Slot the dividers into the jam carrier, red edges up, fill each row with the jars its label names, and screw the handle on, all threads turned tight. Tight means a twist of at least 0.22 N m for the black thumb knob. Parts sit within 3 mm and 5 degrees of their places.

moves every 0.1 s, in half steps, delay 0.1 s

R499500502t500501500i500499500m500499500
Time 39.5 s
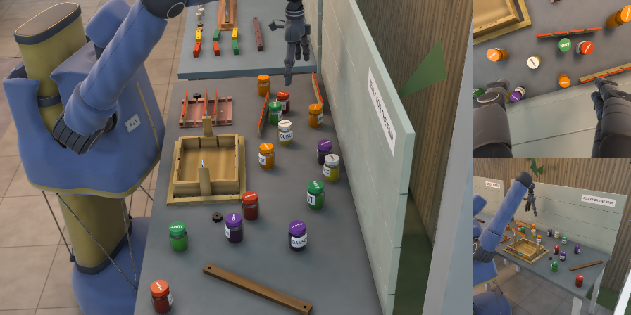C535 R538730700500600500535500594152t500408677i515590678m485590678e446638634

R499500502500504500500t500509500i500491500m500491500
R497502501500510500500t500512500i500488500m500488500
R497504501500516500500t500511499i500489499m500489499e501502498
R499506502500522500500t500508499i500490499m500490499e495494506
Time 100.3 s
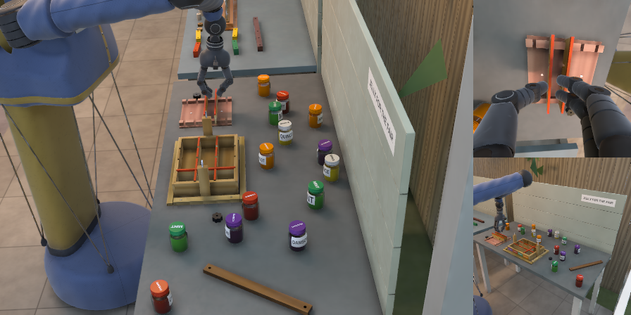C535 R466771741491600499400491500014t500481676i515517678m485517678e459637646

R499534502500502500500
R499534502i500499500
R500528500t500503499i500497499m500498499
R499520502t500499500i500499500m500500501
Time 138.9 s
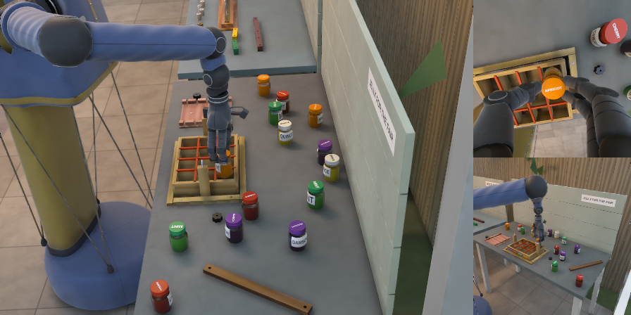C535 R476762625500600499474499403035t500471676i515528678m485529678e396636565

R498542504
R498530504
R499518502t500510497i500492498m500492498e503506499
R499506502t500503499i500497499m500497499
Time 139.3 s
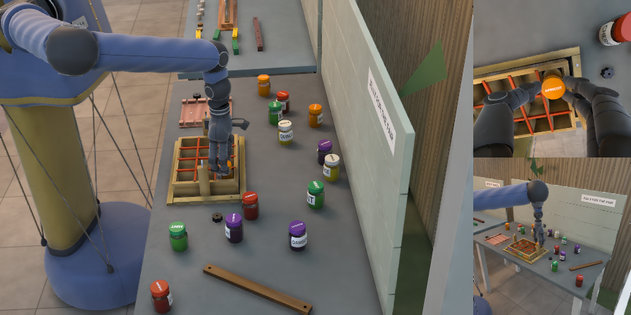C535 R476771625499600499474499403035t500471676i515528678m485529678e398642565

Rt500499500i500501500m500501500
Rt500498500i500502500m500502500
Rt500498500i500503500m500503500
Rt500498500
hold
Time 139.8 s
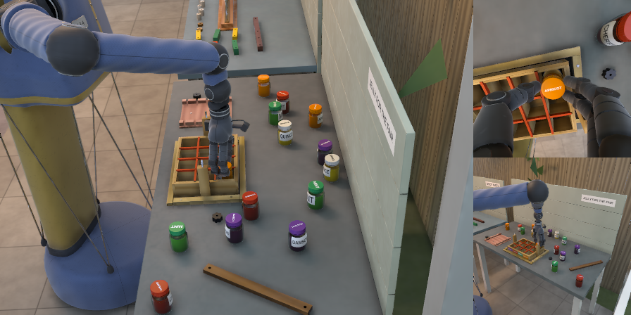C535 R476772625500600499474499403041t500468676i515531678m485532678e399641566

Ri500501500
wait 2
R499482502t500499500
R500466500t500495500i500504500m500504500
R503456493498504499500
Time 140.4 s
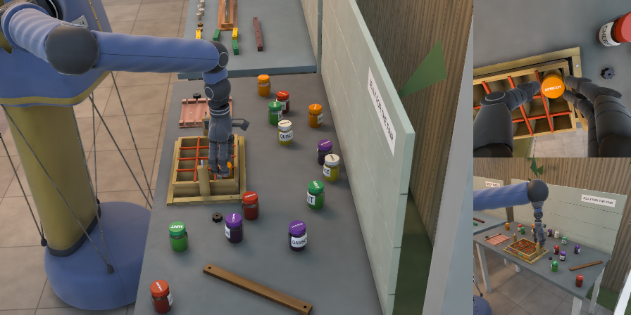C535 R476770625500600499474499403044t500466677i515532678m485533678e398641565

R509456480498508499500t500497500
R522468453500512500500
R534484428500514500500i500501500e487496494
R539498417500516500500e495500497
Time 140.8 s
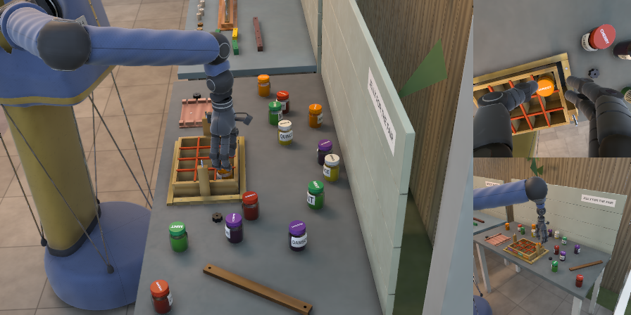C535 R480762617500600499467499406051t500462677i515536678m485536678e395637564

R540506415500518500500
R540510415500518500500
R538512419498516499500
R532510433498512499500
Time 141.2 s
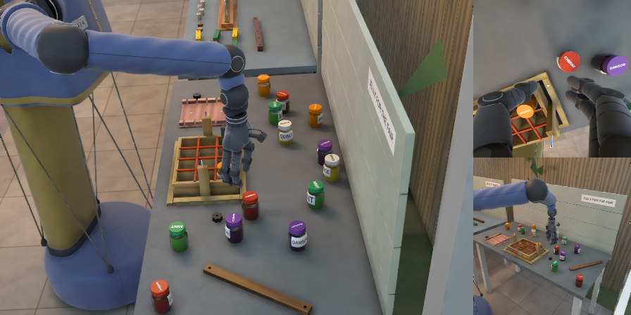C535 R490764598499600500455499411052t500462677i515536678m485536678e394639564

R521508450498510499500
R512504470
R507500486498502499500
R504498497498502499500
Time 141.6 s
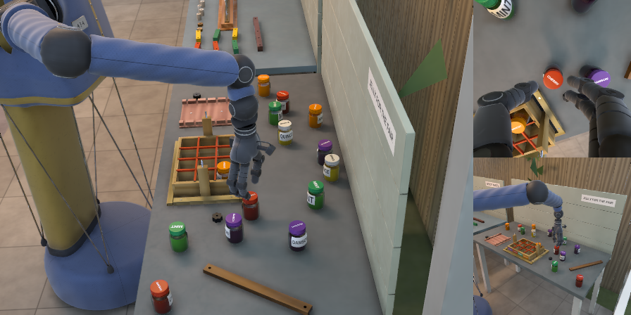C535 R494766588499600499450499413052t500462677i515536678m485536678e396641564

hold
hold
R499510502
R500524500
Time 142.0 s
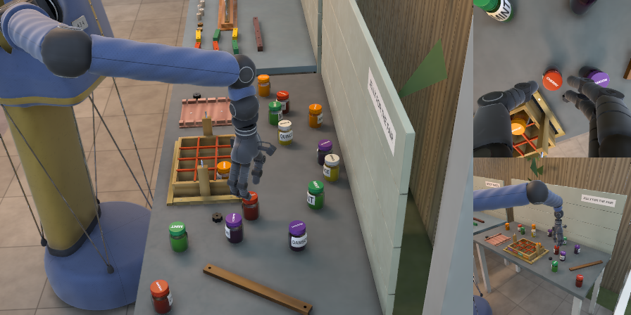C535 R495766588500600499449499414052t500462677i515536678m485536678e396641564

R500532500
R499532502t500504500i500496500m500496500
R499524502t500505500i500495500m500495500
R499514502t500505500i500495500m500495500e504502502
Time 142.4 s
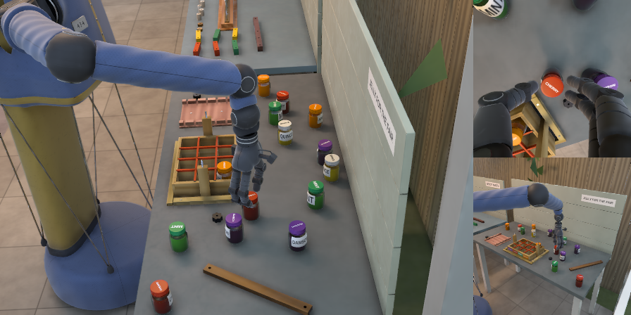C535 R495773587499600499449499414048t500464677i515535678m485535678e398645564

R498506504t500502500i500499500m500499500
Rt500505499i500496499m500496499
Rt500511497i500492498m500492498
hold
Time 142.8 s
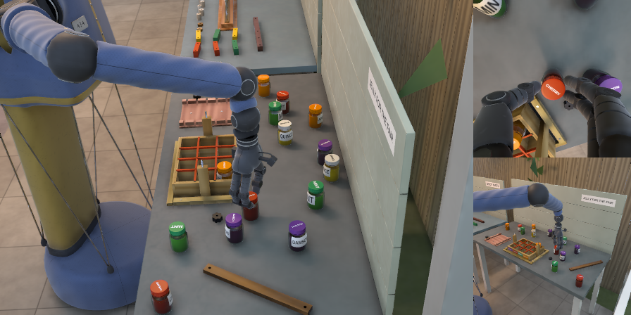C535 R495774587499600499449499414039t500469676i515530678m485531678e398645565

Rt500512497i500491498m500490498
Rt500511497
Rt500512497i500491498m500488498
Ri500491498
Rm500489497
hold
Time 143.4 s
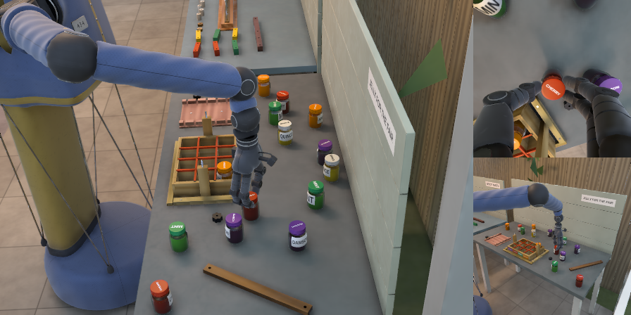C535 R495774587500600499449499414035t500471676i515528677m485529678e398645564

R498488504498504499500
R498470504498508499500
R498446510500516500500
R495420520500524500500
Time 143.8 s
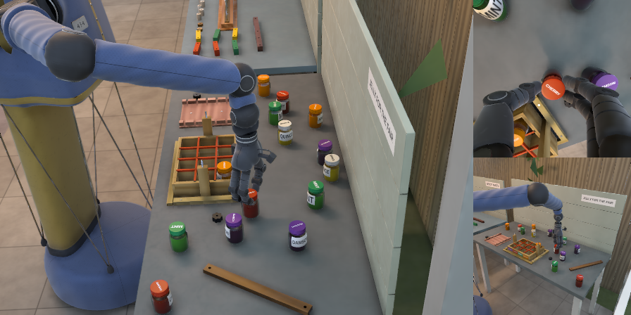C535 R495770588500600498445498416035t500470676i515528677m485529678e398644564

R491412538500530500500
R486416558500532500500
R480432575501534503500e500468509
R478446589501534503500e507468512
